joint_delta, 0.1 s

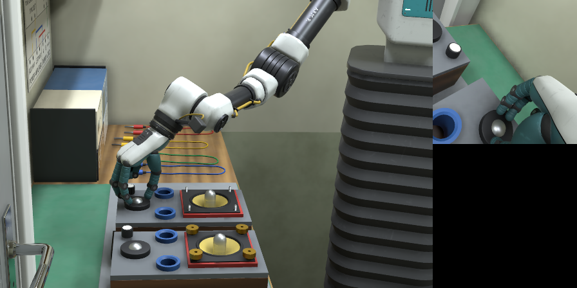R joints 32 25 54 -2 -58 40, 553 -534 129, 2 -1 -100, 67 -74 2, 29, tips 14 25 124, 23 69 125, 6 69 125, -10 40 66, -21 39 59. Torso joints 452. Base. Camera 1743 -95 697, -92 -21 -34, -24 97 4

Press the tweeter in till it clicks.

R496494472490526512507t502495501i500503500m501503501r500500499l500499500 B500500500
